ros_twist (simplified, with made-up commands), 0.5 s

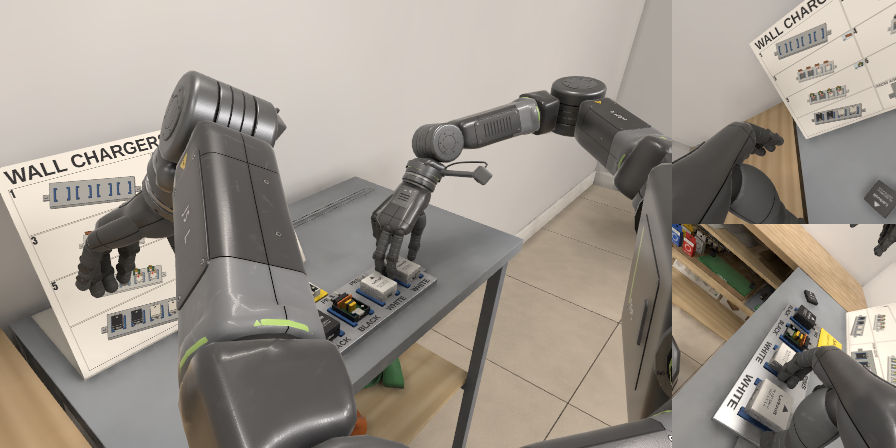R 430 -185 40, 0 1 -100, 28 96 1, 59, tips 15 9 125, 24 84 126, 6 82 126, -10 41 59, -22 40 53. L 567 238 208, 0 0 -100, -100 0 0, 96, tips 15 12 123, 21 -106 124, 4 -106 125, -13 -107 122, -28 -104 102. Base. Camera 232 551 525, 35 -80 -48, -91 -42 3

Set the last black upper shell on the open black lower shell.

right_twist: {linear: {x: -0.010, y: -0.131, z: 0.091}, angular: {x: -0.02, y: 0.00, z: 0.00}}
right_gripper: {position: 0.067}
right_thumb: {thumb_x: 0.000, thumb_y: 0.002, thumb_z: 0.000}
right_index: {index_x: 0.000, index_y: 0.000, index_z: 0.000}
right_middle: {middle_x: 0.000, middle_y: 0.002, middle_z: 0.000}
right_ring: {ring_x: 0.000, ring_y: -0.001, ring_z: 0.007}
right_little: {little_x: 0.000, little_y: 0.000, little_z: 0.006}
left_twist: {linear: {x: -0.001, y: -0.001, z: 0.001}, angular: {x: 0.00, y: 0.00, z: 0.00}}
left_gripper: {position: 0.096}
left_thumb: {thumb_x: 0.000, thumb_y: 0.000, thumb_z: 0.000}
left_index: {index_x: 0.000, index_y: 0.000, index_z: 0.000}
left_middle: {middle_x: 0.000, middle_y: 0.000, middle_z: 0.000}
left_ring: {ring_x: 0.000, ring_y: 0.000, ring_z: 0.000}
left_little: {little_x: 0.000, little_y: 0.000, little_z: 0.000}
cmd_vel: {linear: {x: 0.000, y: 0.000}, angular: {z: 0.000}}
